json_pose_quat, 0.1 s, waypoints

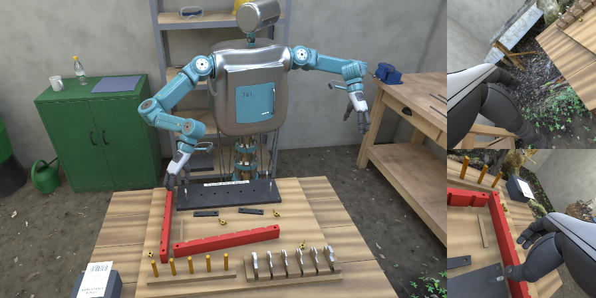R 478 -427 1002, 0 0 -100, 51 -86 0, 46, tips 15 17 124, 21 77 125, 4 77 125. L 426 333 1108, 0 0 -100, -100 0 0, 96, tips 15 12 123, 21 -106 124, 4 -106 125. Base. Camera 1318 -456 1716, -81 20 -56, 25 97 -3
{"right": {"position": [0.478, -0.427, 1.002], "rotation": [0.001, -0.964, -0.266, 0.000], "gripper": 0.046, "thumb": [0.015, 0.017, 0.124], "index": [0.021, 0.077, 0.125], "middle": [0.004, 0.077, 0.125]}, "left": {"position": [0.426, 0.333, 1.108], "rotation": [0.000, -0.707, 0.707, 0.000], "gripper": 0.096, "thumb": [0.015, 0.012, 0.123], "index": [0.021, -0.106, 0.124], "middle": [0.004, -0.106, 0.125]}, "base": [0.000, 0.000, 0.000]}

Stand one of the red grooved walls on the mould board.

{"right": {"position": [0.492, -0.449, 0.981], "rotation": [-0.001, -0.988, -0.153, -0.002], "thumb": [0.015, 0.016, 0.124]}, "left": {"position": [0.425, 0.334, 1.109]}}
